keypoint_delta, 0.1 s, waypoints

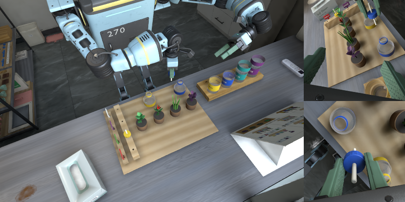R 52 663 646, 0 100 0, -1 0 -100, 32. L 275 572 655, -79 50 -35, 1 58 82, 90. Base. Camera 841, -6 81 58, 100 7 0

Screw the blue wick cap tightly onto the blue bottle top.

R546507521501500496505501505 L497501498480477507509505492 B500500500
